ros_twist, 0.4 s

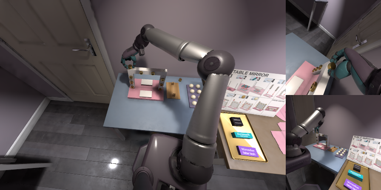R 467 451 261, 1 -1 -100, -32 95 -1, 27, tips 16 26 125, 24 66 126, 6 70 125, -10 40 66, -21 39 60. Base. Camera 8 180 745, 49 19 -85, 36 -93 0

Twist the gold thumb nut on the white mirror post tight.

twist: {linear: {x: -0.006, y: -0.002, z: -0.002}, angular: {x: -0.02, y: -0.01, z: -1.93}}
gripper: {position: 0.022}
thumb: {thumb_x: 0.000, thumb_y: 0.009, thumb_z: -0.002}
index: {index_x: 0.001, index_y: -0.008, index_z: -0.002}
middle: {middle_x: 0.000, middle_y: -0.008, middle_z: -0.002}
ring: {ring_x: 0.000, ring_y: 0.000, ring_z: 0.000}
little: {little_x: 0.000, little_y: 0.000, little_z: 0.000}
cmd_vel: {linear: {x: 0.000, y: 0.000}, angular: {z: 0.000}}
